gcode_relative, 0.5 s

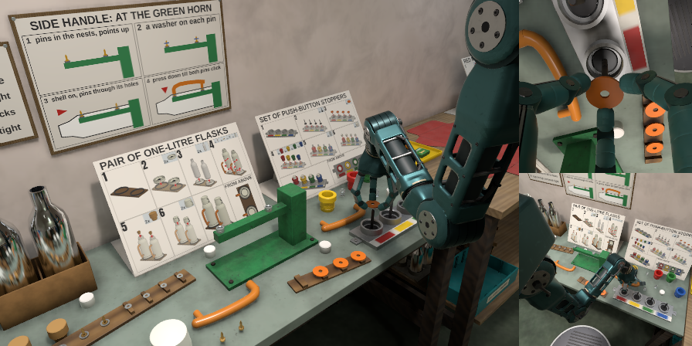R 376 -226 841, 0 1 -100, -50 86 1, 32, tips 0 -25 152, 21 12 152, -21 12 152. Base. Camera -46 627 1391, 63 -64 -44, -73 -68 -5

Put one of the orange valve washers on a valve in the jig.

G91 G1 X0.0 Y-2.1 Z-1.7 A0.0 B0.0 C0.0 S17.4
M100 (index) 1.4 0.6 0.8
M100 (middle) -1.6 -0.2 0.9
